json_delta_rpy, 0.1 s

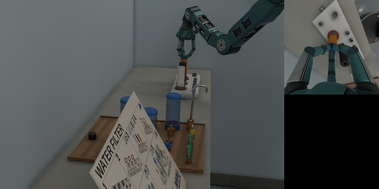R 542 -314 156, 4 -5 -100, -63 78 -7, 8, tips 0 -12 152, 10 6 150, -10 6 150. Base. Camera -17 1489 554, 38 -87 -31, -91 -41 1

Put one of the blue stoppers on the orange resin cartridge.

{"arm": {"position": {"x": 0.1, "y": -0.1, "z": 3.0}, "grip": 0.00}}
